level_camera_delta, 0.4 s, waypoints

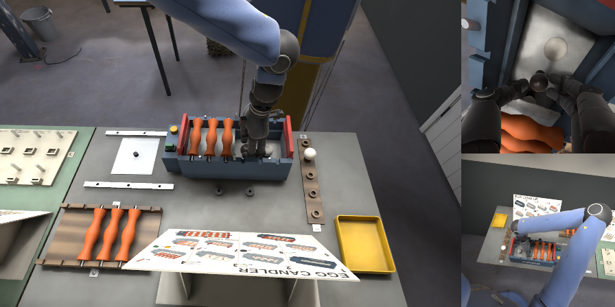R 42 681 488, -15 99 3, 28 8 -96, 35, tips 0 -29 177, 15 28 178, -15 28 178. Base. Camera 1570, -2 83 56, 100 2 0

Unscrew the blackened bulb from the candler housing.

R499504499500500500493t500505500i500495500m500495500 B500500500
